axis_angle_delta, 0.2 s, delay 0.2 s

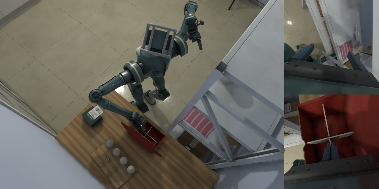R 412 -360 66, 49 14 -86, 24 -97 -2, 2. L 155 283 403, 51 19 -84, 84 -31 44, 110. Base. Camera 624 -672 1671, -27 28 -92, 59 81 7

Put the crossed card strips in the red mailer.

right position: 0.0 0.0 -2.2; rotation: -0.42 0.02 -0.91 0.1; gripper: 0.1
left position: 0.0 0.0 0.0
base: 0.0 0.0 0.0
